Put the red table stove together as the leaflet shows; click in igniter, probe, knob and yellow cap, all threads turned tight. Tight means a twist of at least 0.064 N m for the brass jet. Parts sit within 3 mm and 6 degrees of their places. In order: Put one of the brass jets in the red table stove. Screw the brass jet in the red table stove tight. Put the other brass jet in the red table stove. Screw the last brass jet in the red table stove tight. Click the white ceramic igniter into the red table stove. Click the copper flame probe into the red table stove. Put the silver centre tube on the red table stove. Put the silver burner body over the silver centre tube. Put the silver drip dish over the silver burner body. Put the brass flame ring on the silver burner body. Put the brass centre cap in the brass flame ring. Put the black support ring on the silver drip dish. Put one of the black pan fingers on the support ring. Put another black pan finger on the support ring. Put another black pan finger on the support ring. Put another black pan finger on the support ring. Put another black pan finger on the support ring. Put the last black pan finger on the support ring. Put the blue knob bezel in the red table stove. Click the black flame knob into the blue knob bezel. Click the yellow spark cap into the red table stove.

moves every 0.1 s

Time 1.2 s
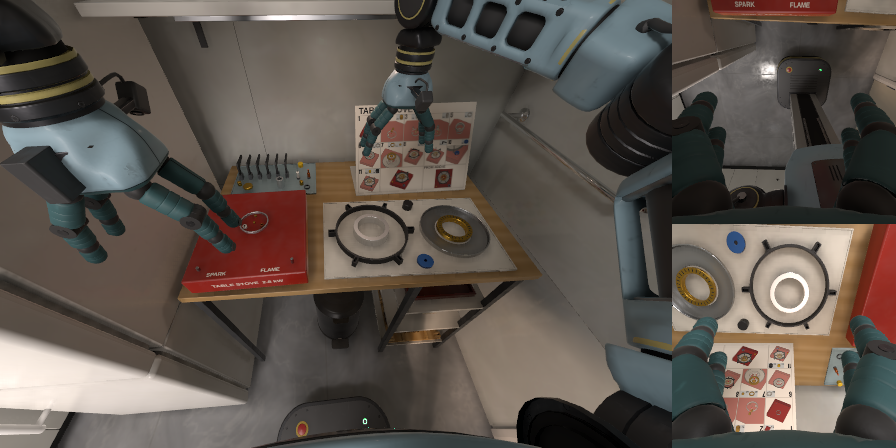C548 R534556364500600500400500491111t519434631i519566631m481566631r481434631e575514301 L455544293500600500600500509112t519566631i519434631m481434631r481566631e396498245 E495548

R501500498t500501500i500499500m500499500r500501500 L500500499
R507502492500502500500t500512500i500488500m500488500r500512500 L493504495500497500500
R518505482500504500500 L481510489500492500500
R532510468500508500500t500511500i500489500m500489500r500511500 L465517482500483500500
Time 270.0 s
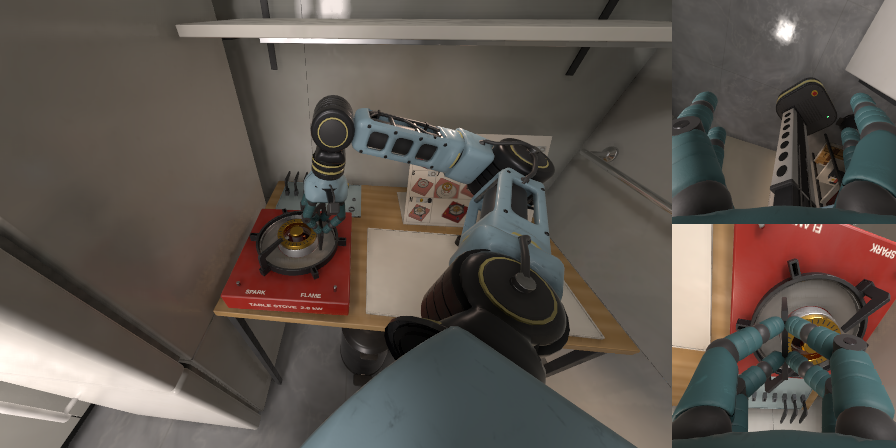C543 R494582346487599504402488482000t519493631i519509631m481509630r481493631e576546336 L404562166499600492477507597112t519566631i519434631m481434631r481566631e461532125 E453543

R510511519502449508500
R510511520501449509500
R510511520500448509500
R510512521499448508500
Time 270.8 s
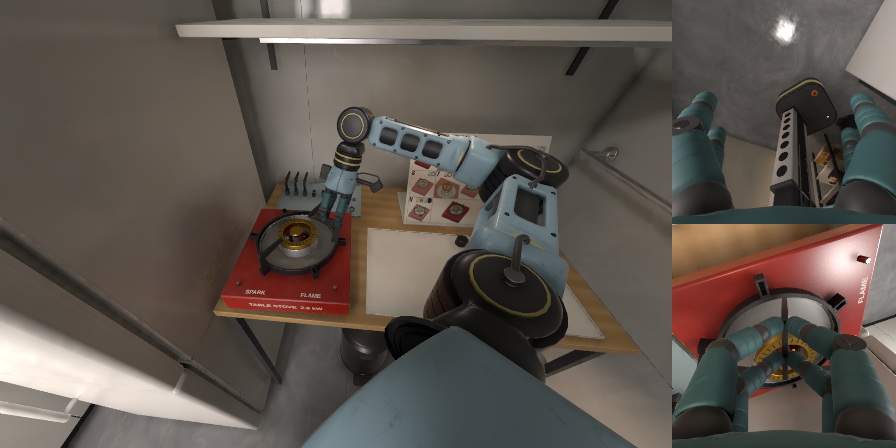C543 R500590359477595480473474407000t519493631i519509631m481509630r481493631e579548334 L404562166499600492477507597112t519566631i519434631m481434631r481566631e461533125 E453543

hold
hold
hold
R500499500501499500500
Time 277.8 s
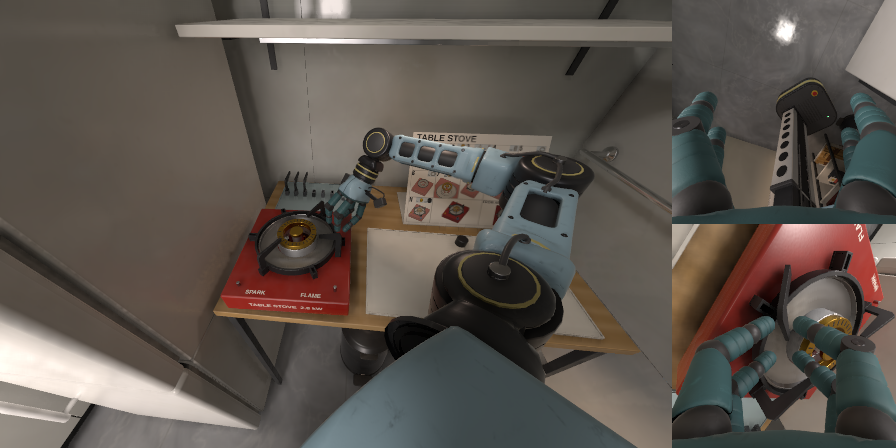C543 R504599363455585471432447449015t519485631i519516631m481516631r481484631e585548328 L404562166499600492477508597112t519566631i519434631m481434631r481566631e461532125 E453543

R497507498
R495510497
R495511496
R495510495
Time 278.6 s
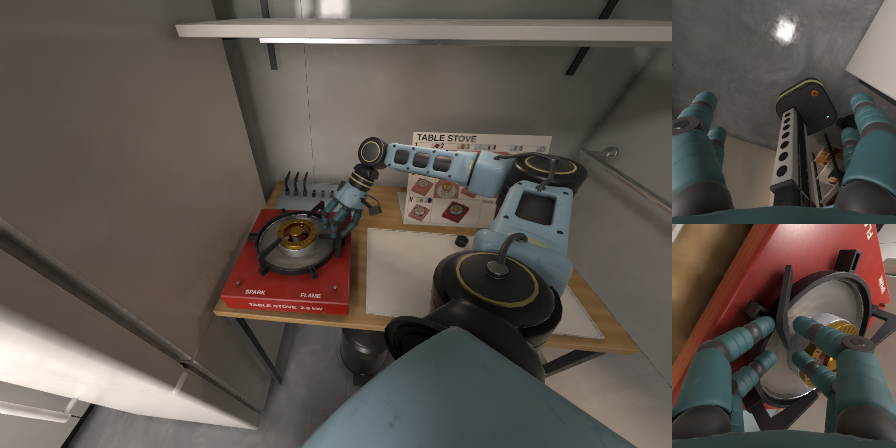C543 R501604362455585471432447449014t519485631i519516631m481516631r481484631e584548329 L404562166499600492477508597112t519566631i519434631m481434631r481566631e461532125 E453543

Rt500506500i500494500m500495500r500506500
R500500499
Rt500506500m500495500r500506500
Rt500506500i500494500m500495500r500506500
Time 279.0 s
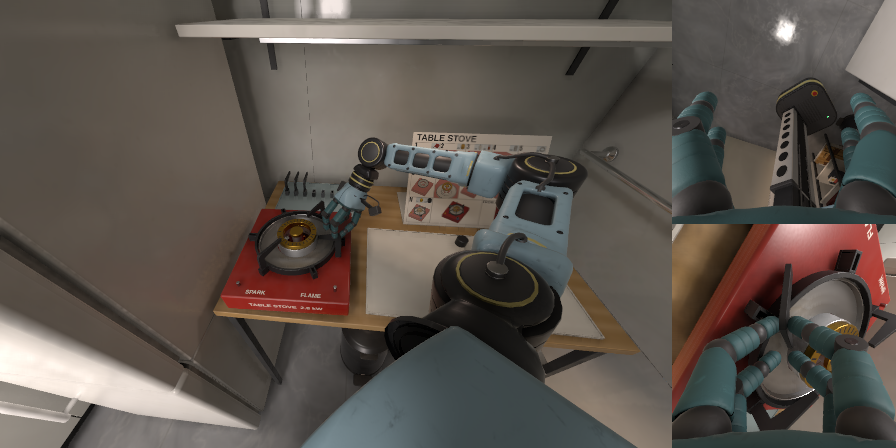C543 R501604362455585471432447449005t519490631i519511631m481512631r481489631e584548329 L404562166499600492477508597112t519566631i519434631m481434631r481566631e461533125 E453543

Rt500501500i500494500m500495500r500506500
Ri500499500m500495500r500505500
Rt500500499m500495500
Rt500509497i500491496m500494497r500507497
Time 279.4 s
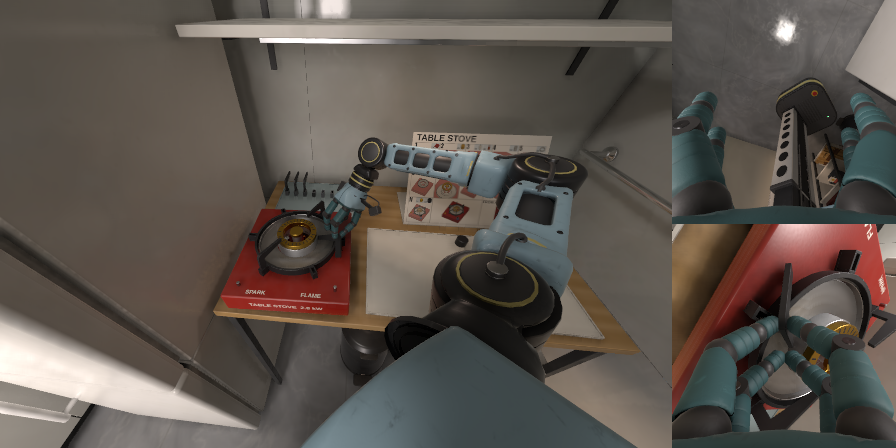C543 R501604362455585471432447449004t519490632i519510632m481507632r481494632e584548329 L404562166499600492477508597112t519566631i519434631m481434631r481566631e461532125 E453543

Rt500513494i500483492m500487493r500514492
Rt500516492i500478488m500482489r500519488
Rt500514493r500518489
hold
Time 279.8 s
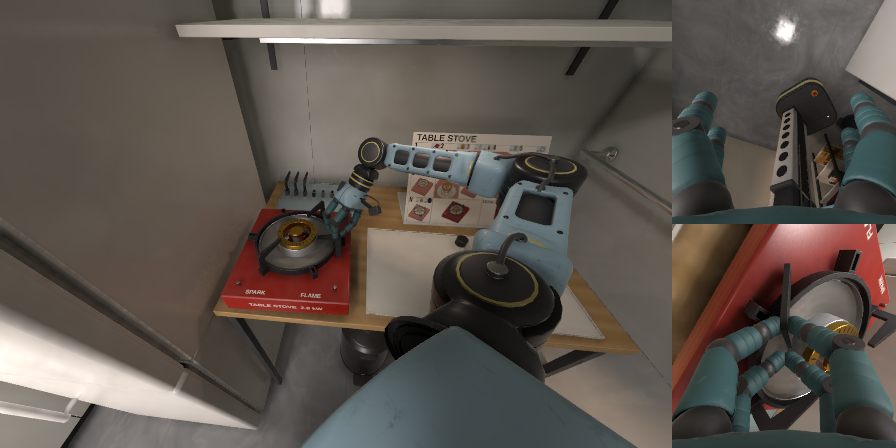C543 R501604362455585471432447449000t519493631i519509632m481506630r481495630e584548329 L404562166499600492477507597112t519566631i519434631m481434631r481566631e461532125 E453543

Rt500513494
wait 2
R500498500501500499500
R500497500501500498500
R500495499502501496500
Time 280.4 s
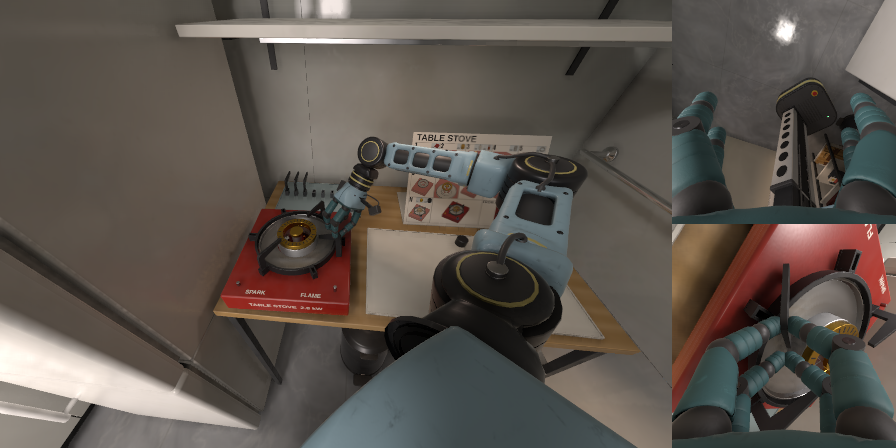C543 R501604362456585472432448449000t519493631i519509631m481506630r481495630e584548329 L404562166499600492477508597112t519566631i519434631m481434631r481566631e461532125 E453543

R501493499503501494500
R501491499504502491500
R501489498506502489500
R500487498507502486500
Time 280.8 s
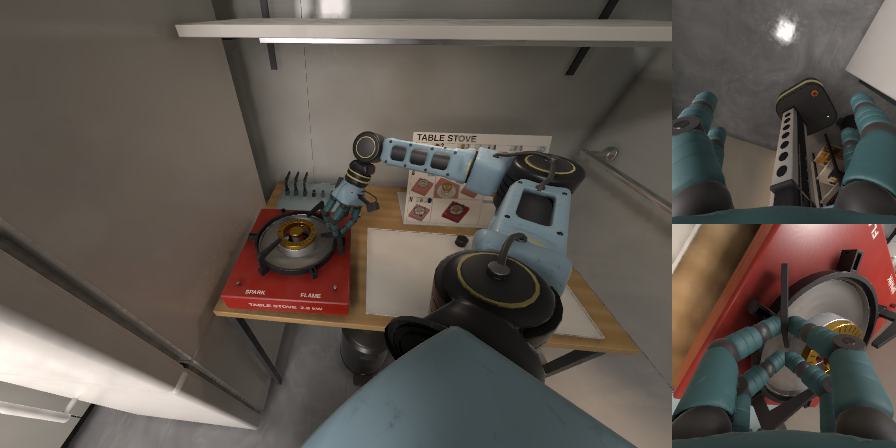C543 R502602362463589475427455448000t519493631i519509631m481506630r481495630e584548330 L404562166499600492477508597112t519566631i519434631m481434631r481566631e461532125 E453543

R500486498508502484500
R500485498509502482500
R501485498510503481500
R501484499510503480500
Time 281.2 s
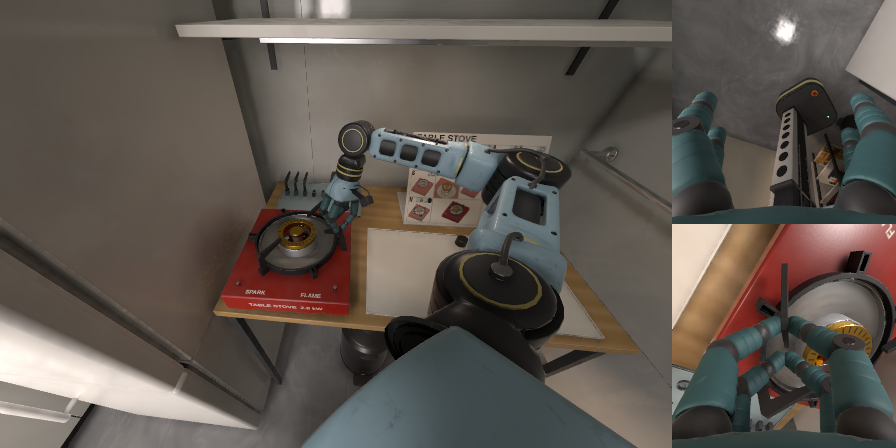C543 R502597361481597486419477446000t519493631i519509631m481506630r481495630e580548333 L404562166499600492477508597112t519566631i519434631m481434631r481566631e461532125 E453543

R501483499510503481500
R500484499509503483500
R501486498507503486500
R502490492505505490500
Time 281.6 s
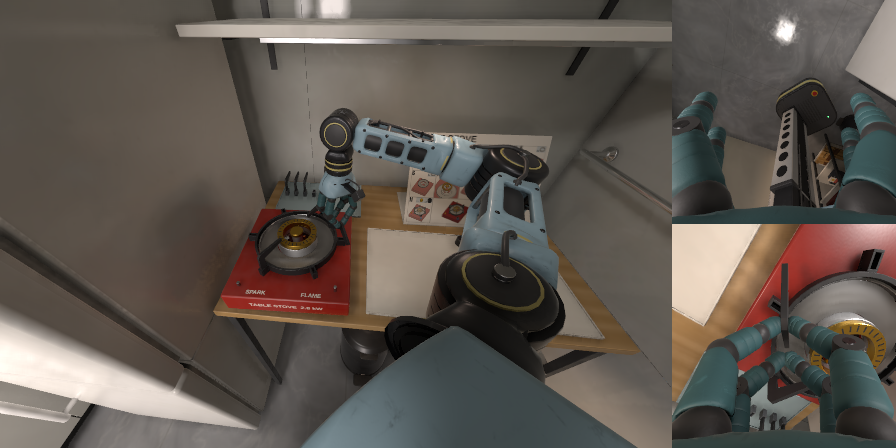C543 R503592362499600495415496448000t519493631i519509631m481506630r481495630e575549337 L404562166499600492477508597112t519566631i519434631m481434631r481566631e461532125 E453543

R503495486502508494500
R504498479501513497500
R505499475500517499500
R506499472500520500500
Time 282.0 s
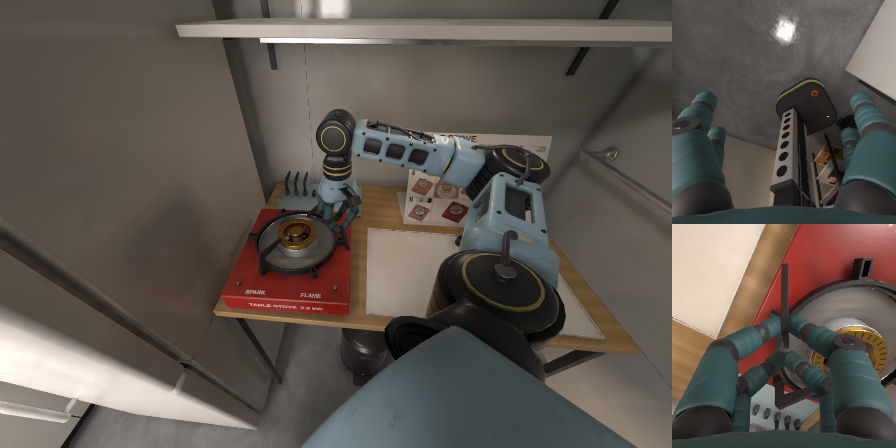C543 R504592356502600497408500460000t519493631i519509631m481506630r481495630e575548336 L404562166499600492477508597112t519566631i519434631m481434631r481566631e461532125 E453543

R506499471500521500500
R507500471499522500500
R506500472499523500500
R506503472499522500500
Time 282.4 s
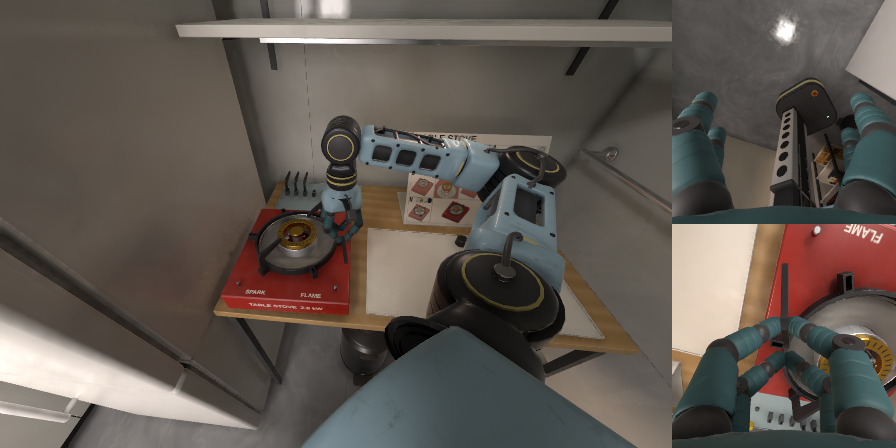C543 R506592347501600496401500483000t519493631i519509631m481506630r481495630e579548334 L404562166499600492477508597112t519566631i519434631m481434631r481566631e461532125 E453543

R506506474499521500500
R505511480500517500500
R504513487500513500500
R502511493500508500500
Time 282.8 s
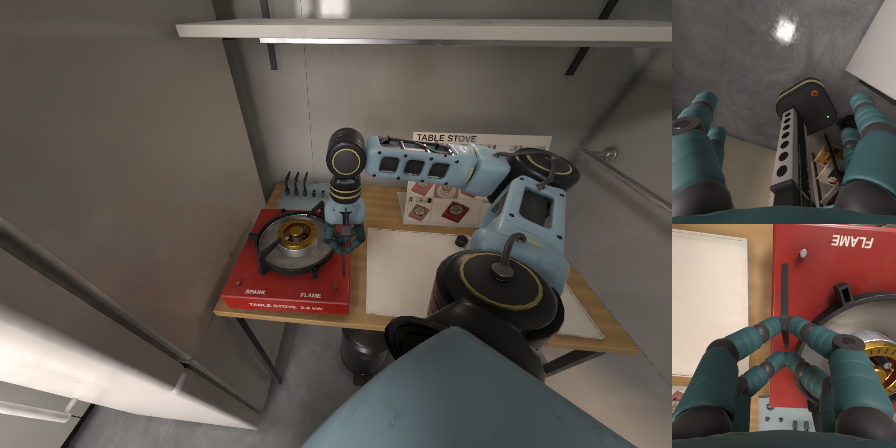C543 R507595341500600497400500501000t519493631i519509631m481506630r481495630e582548332 L404562166499600492477508597112t519566631i519434631m481434631r481566631e461532125 E453543

hold
hold
hold
hold
R501504500
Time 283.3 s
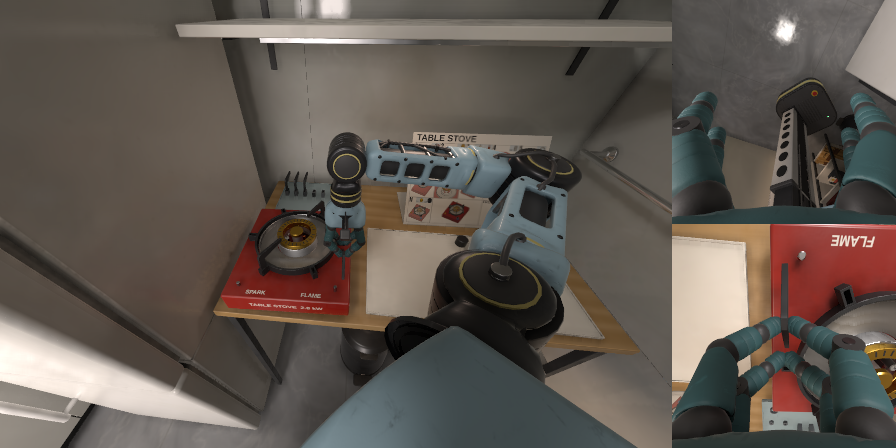C543 R507596340500600496400500503000t519493631i519509631m481506630r481495630e582548331 L404562166499600492477507597112t519566631i519434631m481434631r481566631e461532125 E453543

R500508501501500498500
R500511501502500497500
R500512501502500497500
R500510500502500498500
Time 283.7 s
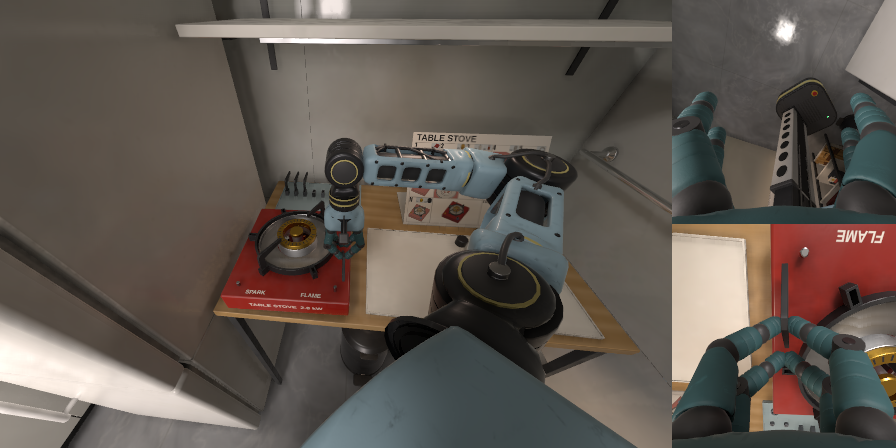C543 R507599341502600497400502503000t519493631i519509631m481506630r481495630e581548332 L404562166499600492477507597112t519566631i519434631m481434631r481566631e461533125 E453543

R500508500
R500505499
R500504499
hold
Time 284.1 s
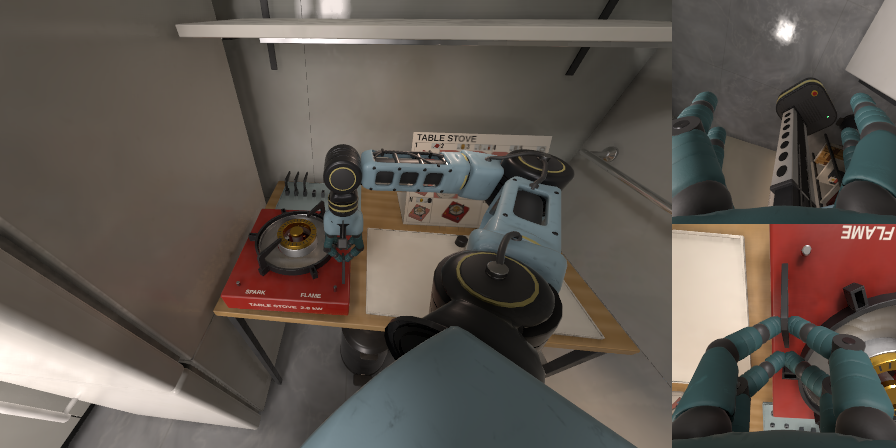C543 R507601341503600499400503503000t519493631i519509631m481506630r481495630e581548332 L404562166499600492477507597112t519566631i519434631m481434631r481566631e461532125 E453543

hold
R501501500
hold
hold
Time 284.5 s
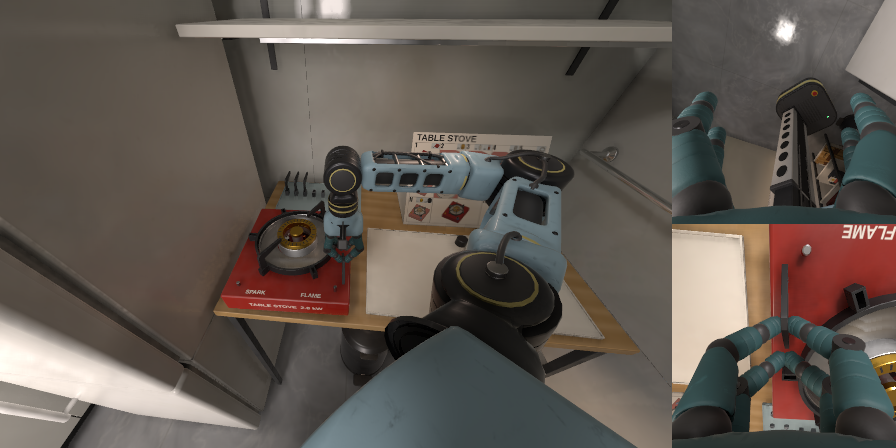C543 R507602341503600499400503503000t519493631i519509631m481506630r481495630e581548332 L404562166499600492477507597112t519566631i519434631m481434631r481566631e461532125 E453543

hold
Rt500512495i500478488
R500501499t500509496i500483491m500487493r500513493
Rt500503499i500494498m500496498r500505498
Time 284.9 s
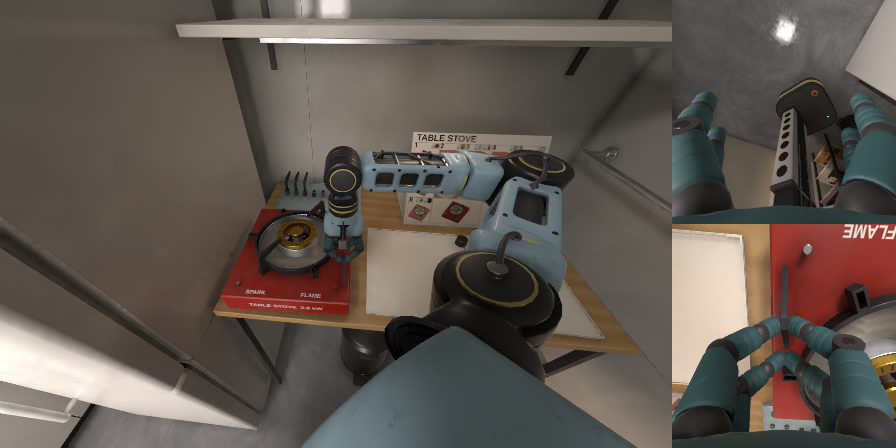C543 R507602341503600499400503503001t519492631i519509632m481506630r481495631e581548332 L404562166499600492477507597112t519566631i519434631m481434631r481566631e461532125 E453543

Rt500499500i500501500m500501500r500499500
Rt500497500i500503500m500503500r500497500
Rt500495500i500505500m500505500r500495500
Rt500493500i500506499m500506500r500492500
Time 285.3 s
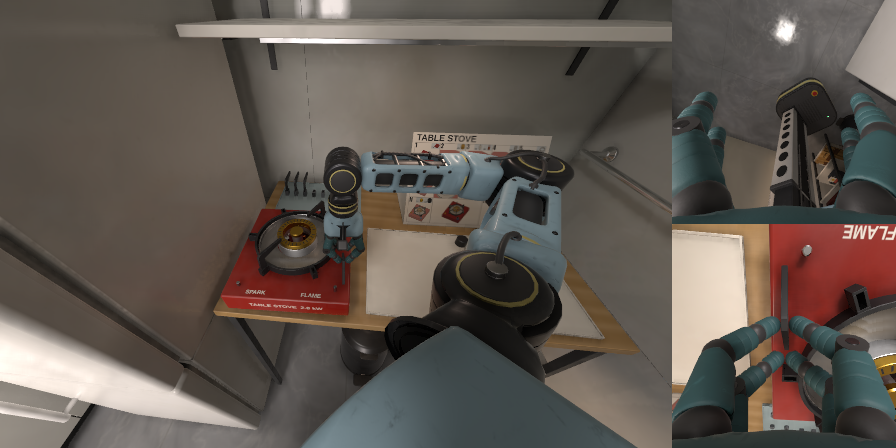C543 R507602341503600499400503503008t519489631i519513632m481510631r481492631e581548332 L404562166499600492477507597112t519566631i519434631m481434631r481566631e461533125 E453543

Rt500495500i500504499
Ri500502499m500504500
Rr500497500
Ri500499500
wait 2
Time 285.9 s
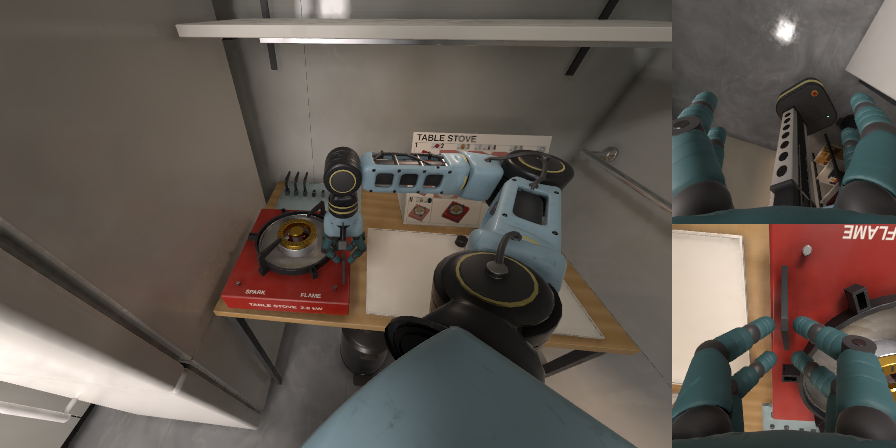C543 R507602341503600499400503503014t519485631i519515631m481515631r481485631e581548332 L404562166499600492477507597112t519566631i519434631m481434631r481566631e461532125 E453543

R500501499496500500500
R500503498492500501500
R500505498489500502500
R500506497488500502500
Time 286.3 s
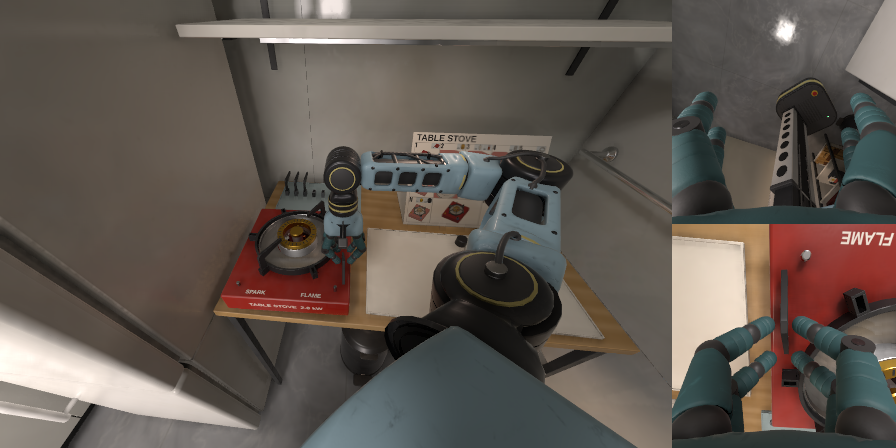C543 R507603340503600492400503503014t519485631i519515631m481515631r481485631e581548332 L404562166499600492477507597112t519566631i519434631m481434631r481566631e461533125 E453543

R500506497488499502500
R500506497488499502500
R500506497488499502500
R500506497488499502500
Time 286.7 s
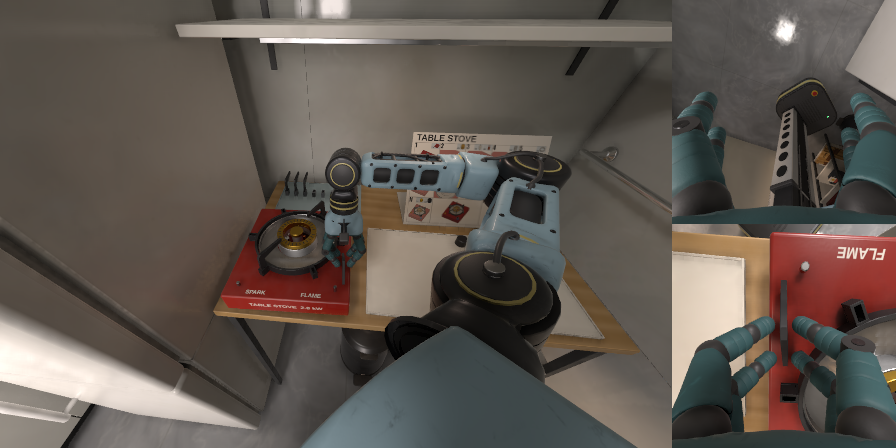C543 R507605339501598480400501502014t519485631i519515631m481515631r481485631e581549333 L404562166499600492477507597112t519566631i519434631m481434631r481566631e461533125 E453543

hold
R500502498495500501500
hold
Rt500505500i500495500m500496500r500505500
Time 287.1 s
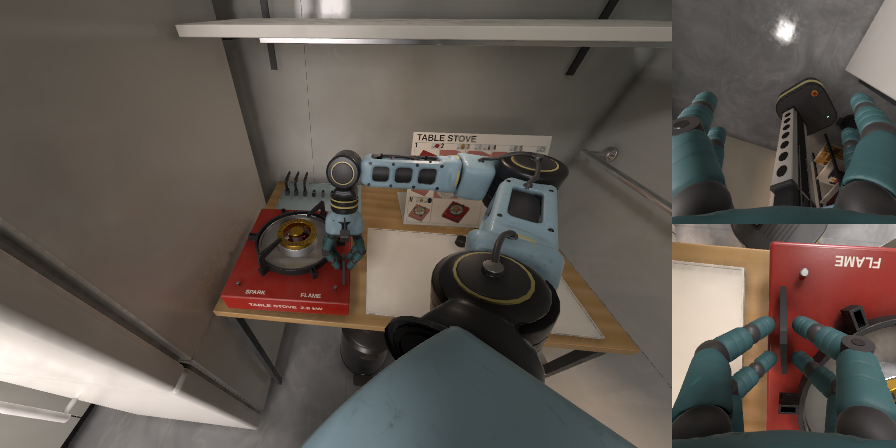C543 R507606338500596472400500501014t519485631i519515631m481515631r481485631e580549333 L404562166499600492477507597112t519566631i519434631m481434631r481566631e461533125 E453543

hold
Rt500505500
Rt500505500i500495500m500496500r500505500
Rt500505500i500495500m500496500r500505500
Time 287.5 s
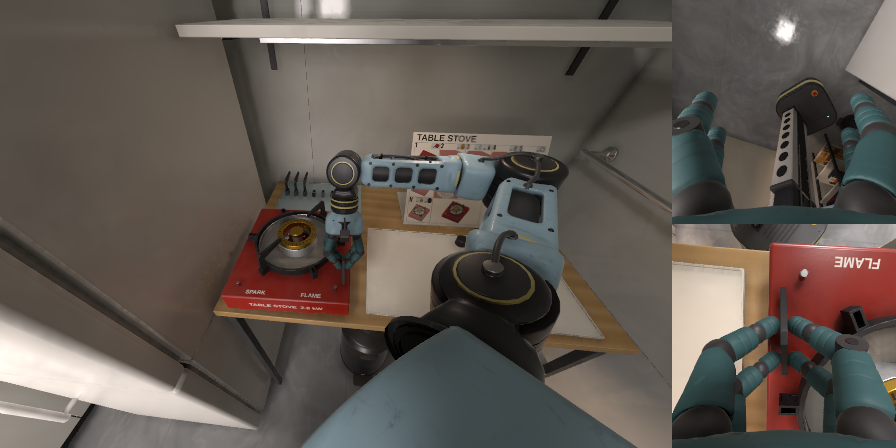C543 R507606338500596472400500502004t519490631i519510631m481511631r481490631e580549333 L404562166499600492477507597112t519566631i519434631m481434631r481566631e461532125 E453543

Rt500501500i500499500r500505500
Rt500504498i500495497m500496498r500505498
Rt500509495i500485493m500487494r500513493
Rt500515492i500477487m500479488r500521487
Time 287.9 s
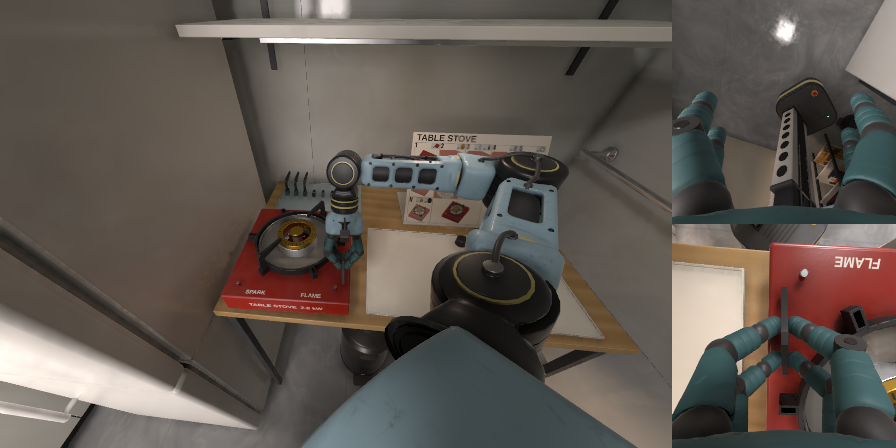C543 R507606338500596472400500502001t519492631i519509631m481510631r481492631e580549333 L404562166499600492477507597112t519566631i519434631m481434631r481566631e461533125 E453543

Rt500516492i500476487m500477488r500522487
Rm500478488
Rt500514493
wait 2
R500484500501498500500
R499470501502495501500
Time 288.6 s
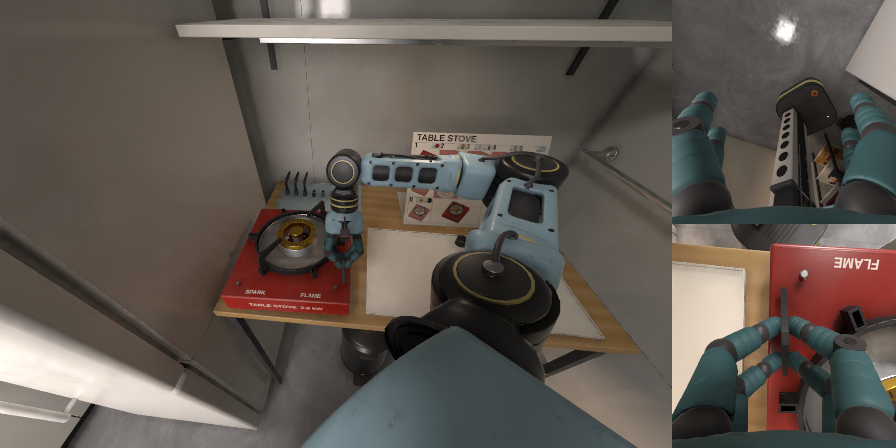C543 R507604338500596472400500501000t519493630i519509631m481509630r481493630e580549333 L404562166499600492477508597112t519566631i519434631m481434631r481566631e461533125 E453543

R495462506509484504500
R491465512515473508500
R488475517520463512500
R489485518521459516500
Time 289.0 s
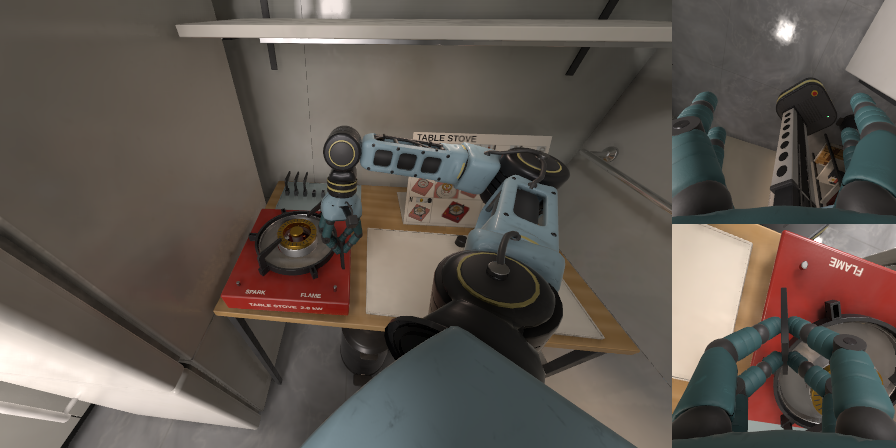C543 R504594342497599487404493473000t519493630i519509631m481509630r481493630e580548333 L404562166499600492477508597112t519566631i519434631m481434631r481566631e461532125 E453543

R491491519521457519500
R495495518519456522500e526499478 Le500500500
R498497519516456524500
R500498520513456526500
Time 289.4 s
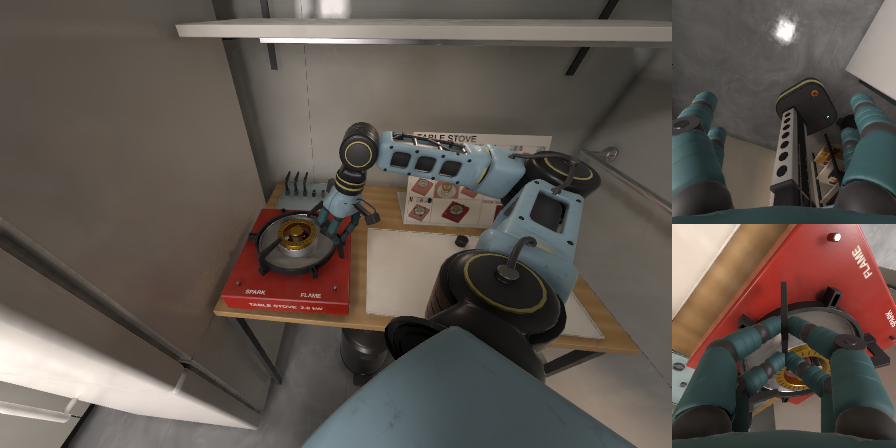C543 R502593349477597500430483431000t519493630i519509631m481506629r481496629e586547328 L404562166499600492477507597112t519566631i519434631m481434631r481566631e461532125 E453543

R502500523509456527500
R503501527506457528500
R504503532502459527500
R504503534500463525500
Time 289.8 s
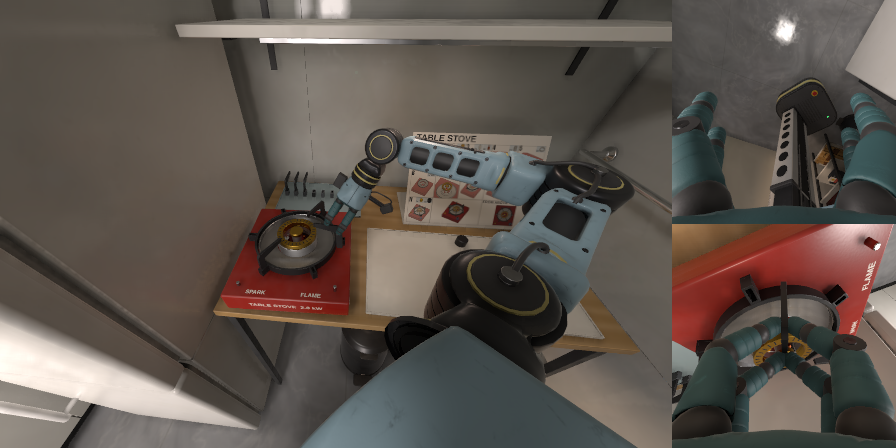C543 R502593355455589490469474409000t519493630i519509631m481506629r481496629e592548321 L404562166499600492477507597112t519566631i519434631m481434631r481566631e461532126 E453543

R503503527500474518500
R501501516501485511500
hold
R500499501
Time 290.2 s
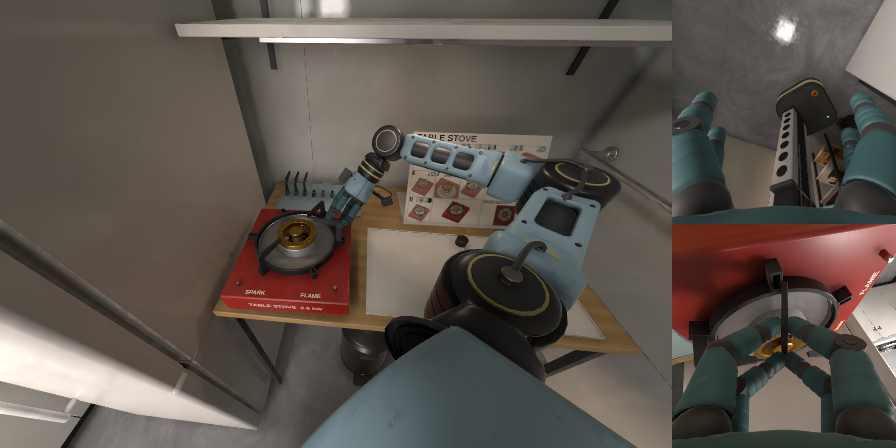C543 R502594362445580478495471404000t519493630i519509631m481506629r481496629e590548323 L404561166499600492477508597112t519566631i519434631m481434631r481566631e461532125 E453543

hold
hold
hold
R502498500500502502500
R503495499500503504500
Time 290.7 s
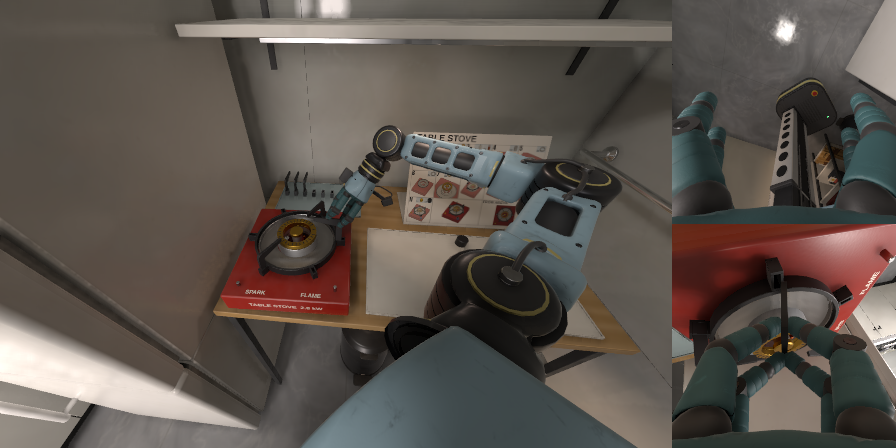C543 R502593362444580479495471404000t519493630i519509631m481506629r481496629e590548323 L404562166499600492477508597112t519566631i519434631m481434631r481566631e461532125 E453543

R505494499500505506500
R505494500500506507500
R505496500500505506500
hold
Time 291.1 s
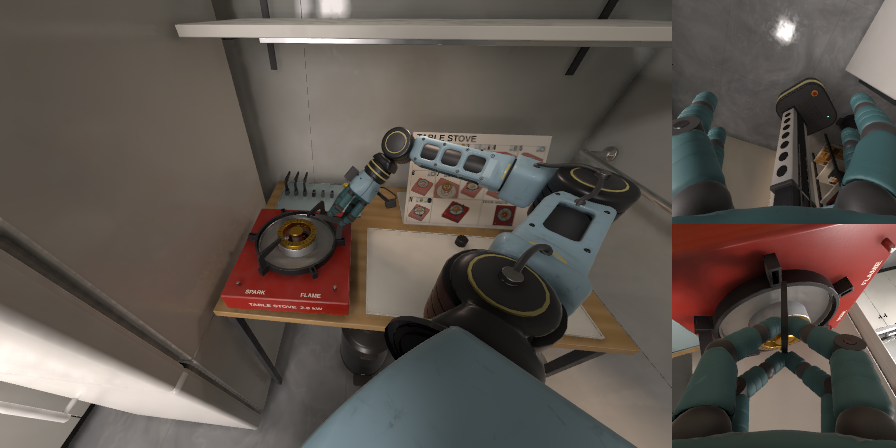C543 R504592362437576483491471405000t519493630i519509631m481506629r481496629e593548320 L404562166499600492477507597112t519566631i519434631m481434631r481566631e461532125 E453543

R501499500
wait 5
R500500499
hold
Ri500476486
R500499499
hold
hold
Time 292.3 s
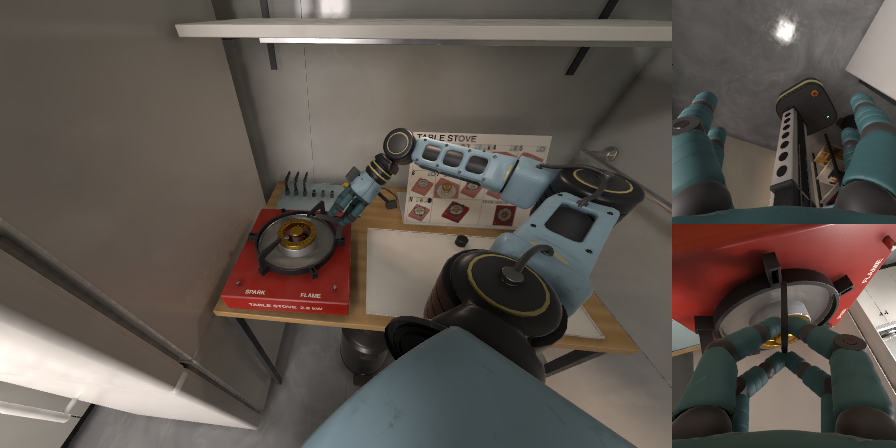C543 R504592362437575483491471405000t519493630i519509631m481506629r481496629e594548319 L404562166499600492477507597112t519566631i519434631m481434631r481566631e461532125 E453543

R500500500500499500500
R501501500501497501500
R501502500501496501500
R502502501501495501500
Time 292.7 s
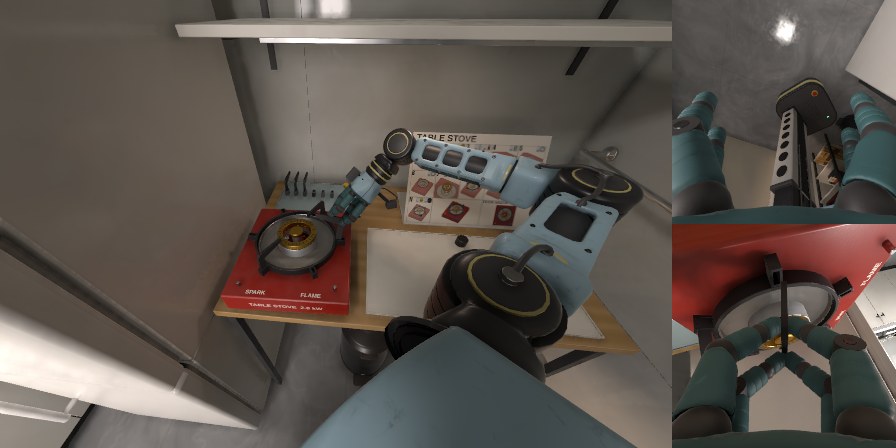C543 R504592362437575482494471404000t519493630i519509631m481506629r481496629e594548319 L404562166499600492477507597112t519566631i519434631m481434631r481566631e461532125 E453543

hold
R501501500
R500500499501499500500
hold
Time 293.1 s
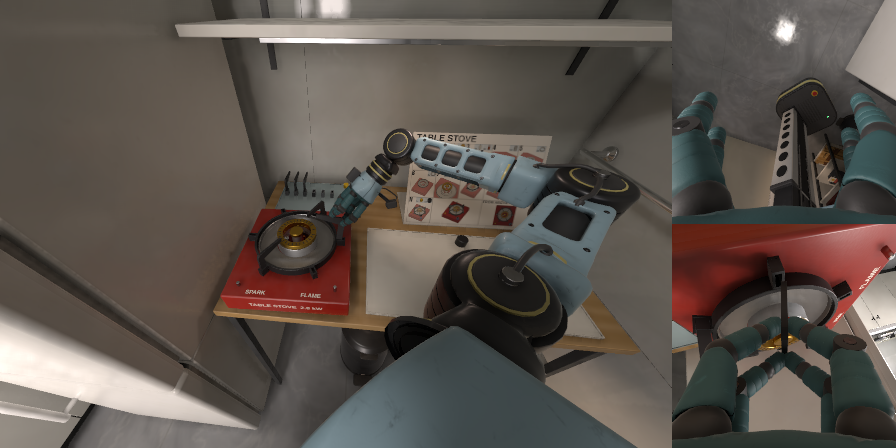C543 R504593362437575480496472404000t519493630i519509631m481506629r481496629e593549320 L404562166499600492477508597112t519566631i519434631m481434631r481566631e461532125 E453543

hold
hold
R501500501
R502501502
R503502503
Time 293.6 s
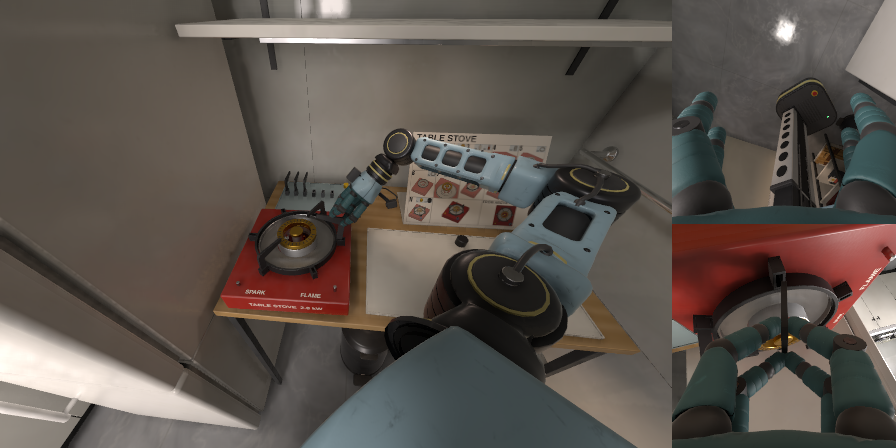C543 R504593363437575481496472404000t519493630i519509631m481506629r481496629e593549320 L404562166499600492477507597112t519566631i519434631m481434631r481566631e461532125 E453543

R503503502
R503503502
R503503502
R503502499503500499500
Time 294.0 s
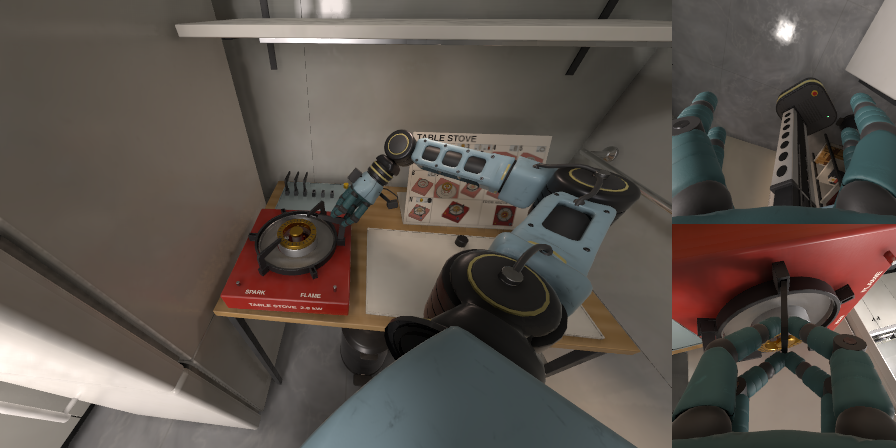C543 R505594363437575481496472404000t519493630i519509631m481506629r481496629e593549319 L404562166499600492477508597112t519566631i519434631m481434631r481566631e461532125 E453543

R501501496507500497500
R498501493512500494500
R496501490515500492500
R494502488517500490500e505500494
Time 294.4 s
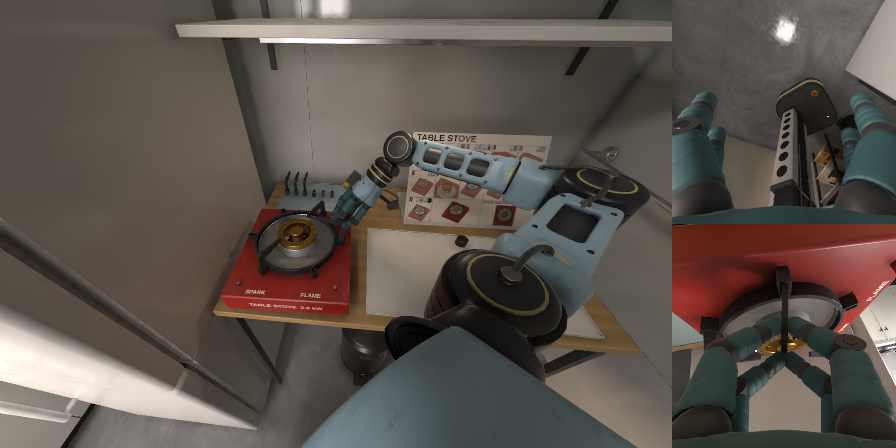C543 R505594362441580488495482402000t519493630i519509631m481506629r481496629e595548318 L404562166499600492477508597112t519566631i519434631m481434631r481566631e461532125 E453543

R493502488517500490500
R495501492513500493500
R497500495508500496500
hold
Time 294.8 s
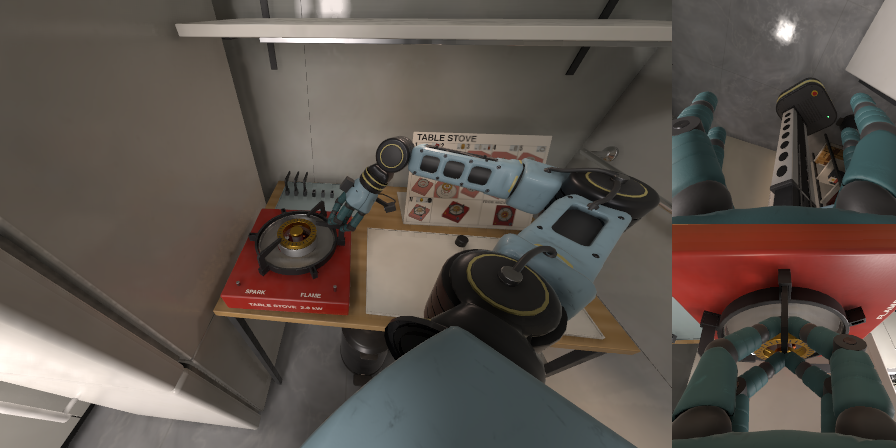C543 R503595359448585501494497400000t519493630i519509631m481506629r481496629e596548316 L404561166499600492477508597112t519566631i519434631m481434631r481566631e461532125 E453543

hold
hold
hold
R500504500
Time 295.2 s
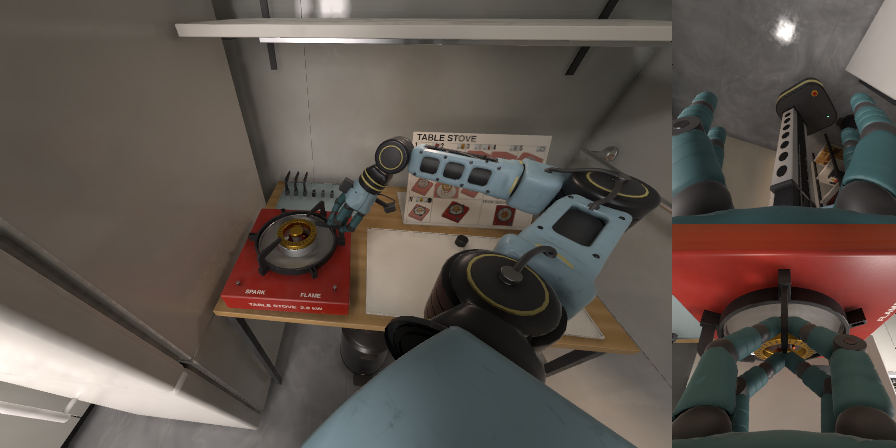C543 R503595359448586502494498400000t519493630i519509631m481506629r481496629e596548316 L404561166499600492477507597112t519566631i519434631m481434631r481566631e461532125 E453543

R501508500t500513494m500482490
R502509499
R503506499
hold
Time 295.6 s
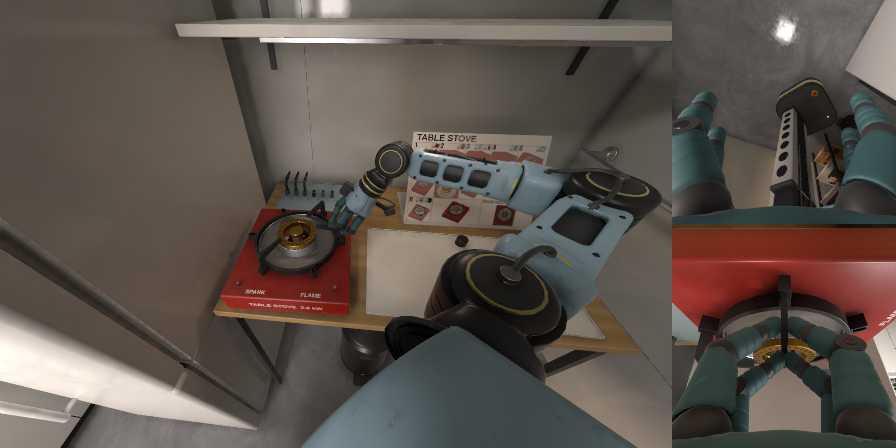C543 R504597359448586502494498400000t519492631i519509631m481506629r481496629e596548316 L404561166499600492477507597112t519566631i519434631m481434631r481566631e461532125 E453543

hold
R501500500
R500501500
hold
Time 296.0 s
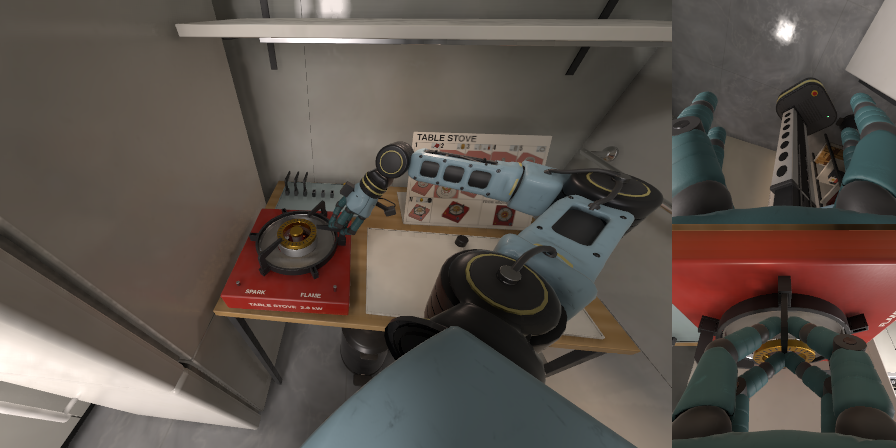C543 R504598359448586502494498400000t519492631i519509631m481506629r481496629e596548316 L404561166499600492477507597112t519566631i519434631m481434631r481566631e461532125 E453543

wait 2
Rt500507497i500487494m500491495r500509495
Rt500501500i500501500m500499500r500499500
Rt500498500i500502500m500502500r500498500
Rt500496500i500504500m500504500r500496500
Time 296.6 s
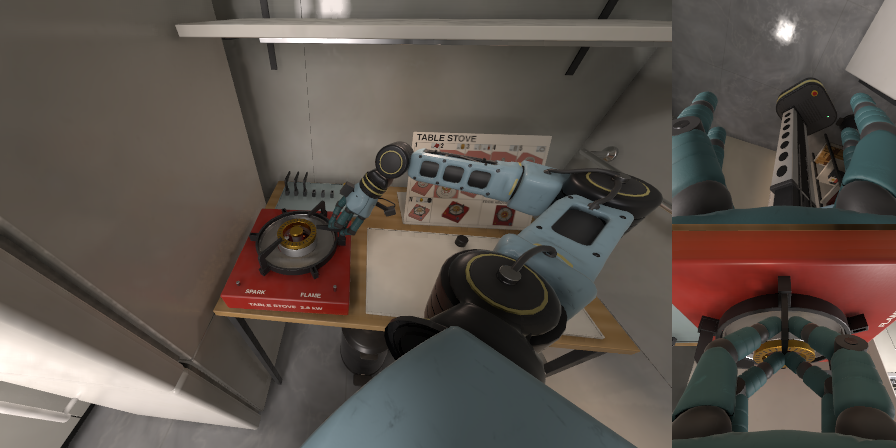C543 R504598359448586502494498400003t519491631i519511631m481507630r481494630e596548316 L404561166499600492477507597112t519566631i519434631m481434631r481566631e461532126 E453543

Rt500493499i500505499m500505500r500494500
Rt500494500i500505500m500506501r500493501
Ri500503500
Rm500504501r500496501
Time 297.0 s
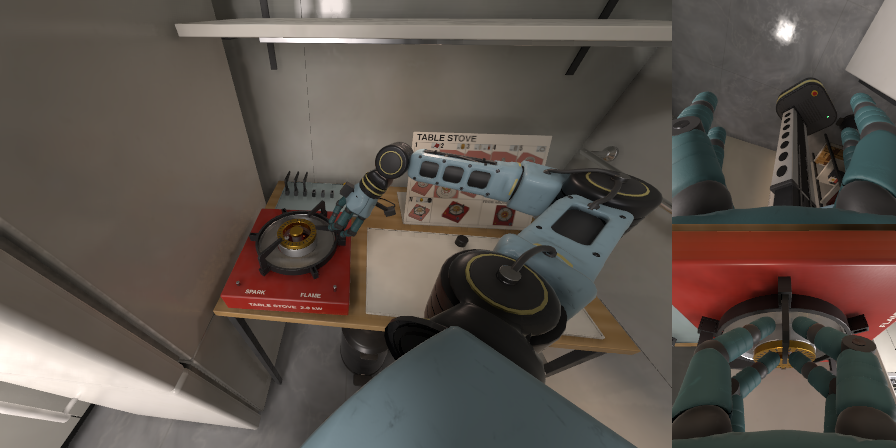C543 R504598359448586501494498400014t519485631i519515631m481513630r481487630e596548316 L404561166499600492477507597112t519566631i519434631m481434631r481566631e461532125 E453543

Rr500497501
hold
hold
R502487499500500498500
R506476498500500494500
